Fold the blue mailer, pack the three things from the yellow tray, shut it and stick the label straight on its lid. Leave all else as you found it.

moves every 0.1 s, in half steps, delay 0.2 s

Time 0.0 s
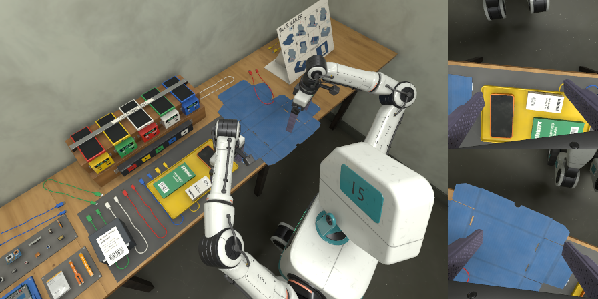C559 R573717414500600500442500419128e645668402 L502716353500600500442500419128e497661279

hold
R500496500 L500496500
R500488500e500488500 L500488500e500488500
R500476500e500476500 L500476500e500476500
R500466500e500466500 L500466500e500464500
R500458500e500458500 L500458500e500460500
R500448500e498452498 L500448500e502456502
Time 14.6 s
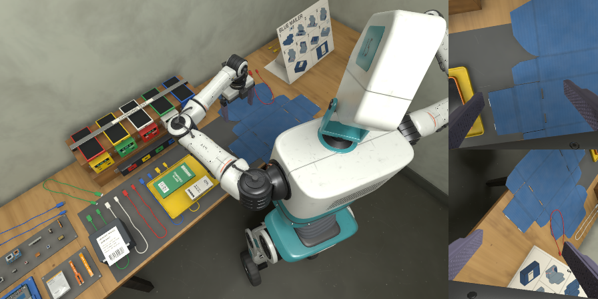C559 R642704471440580504423441524128e698675400 L514728434506600505577493564128e466675373

R382594535484498509500e434568562
R367588526488492503500e424556565
R359580518494486496500e414542567
R354568511497482488500e406524568
R356556504503478482500e398510566
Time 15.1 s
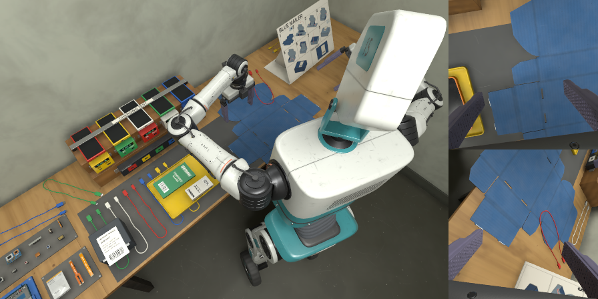C559 R611729480433573491428438532128e678693418 L514728434505600505577493564128e466675373

R362544502511474479500e395496560
R372532502517474477500e399482552
R384518503520476473500e397472546
R396506506524476473500e398464538
R410498509528476472500e407458527
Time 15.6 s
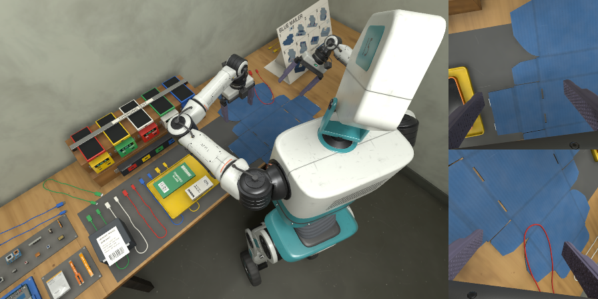C559 R573741481451585483413452510128e649690434 L514728434505600505577493564128e466675373

R425488514530480472500e413450521
R435480520533482474500e423450513
R445474521531484478500e428454508
R455472523529486480500e440460502
R463470522527488482500e448460499
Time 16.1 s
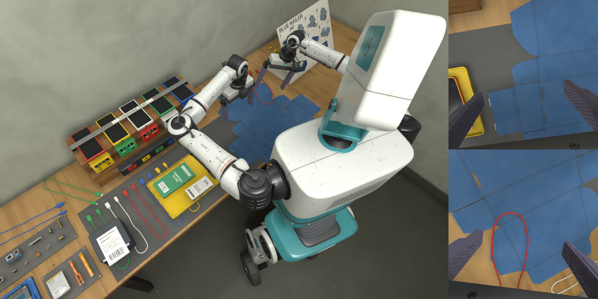C559 R551739485477597501404477481128e625678439 L514728434506600505577493564128e466675373

R471472520525490484500e456464499
R479474517521492487500e468472496
R485478513516494491500e474480498
R490486509510498495500e484486499
R496494504
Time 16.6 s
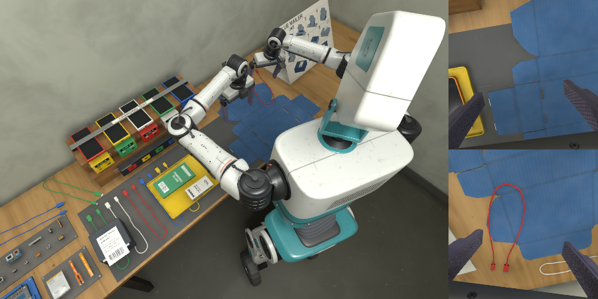C559 R543731490490597522405498469128e614669438 L514727434506600505577493564128e466675373

R498498502
R500500500500498500500
hold
hold
R500500500
